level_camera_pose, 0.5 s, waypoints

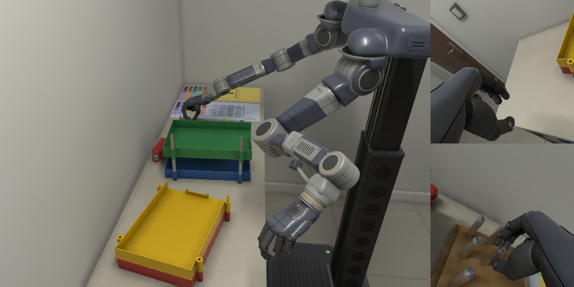R -121 792 1552, -20 98 6, -93 -21 30, 16, tips 15 31 124, 24 63 125, 7 62 125, -10 40 66, -21 39 59. L 140 646 593, -15 99 -9, 86 17 48, 28, tips 15 -25 124, 24 -68 125, 6 -69 125, -10 -40 66, -22 -39 60. Base. Camera 868, 0 52 86, 100 0 0
R470698638480598506407479530016t500500500i500500500m500500500r500500500l500500500 L535662398485599491586517548028t500500500i500500500m500500500r500500500l500500500 B500500500

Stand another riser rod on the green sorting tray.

R470704638480598506407479530000t500503500i500492500m500492500l501500499
